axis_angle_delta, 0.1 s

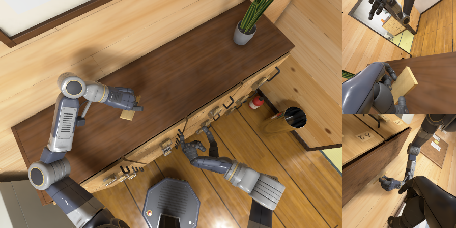R 440 36 1481, 85 51 -13, -53 83 -18, 39, tips 15 10 125, 15 83 125, 6 44 75, -10 41 66, -21 39 60. L 524 284 1354, 23 -10 -97, 3 99 -10, 26, tips 17 -19 106, 17 -75 107, 6 -45 63, -10 -43 56, -22 -42 51. Camera 326 88 2035, 28 5 -96, 21 -98 1

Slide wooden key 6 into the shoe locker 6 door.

right position: 1.4 1.7 -0.8; rotation: -0.37 -0.93 -0.08 0.2; gripper: 3.9; thumb: 0.0 0.0 0.0; index: 0.0 0.0 0.0; middle: -0.1 0.0 0.0; ring: 0.0 0.0 0.0; little: -0.1 0.0 0.0
left position: -0.2 -3.9 1.6; rotation: -0.32 0.75 0.58 9.5; gripper: 1.1; thumb: 0.0 -0.4 -0.1; index: 0.1 0.4 -0.1; middle: 0.0 0.0 0.0; ring: 0.0 0.0 0.0; little: 0.0 0.0 0.0
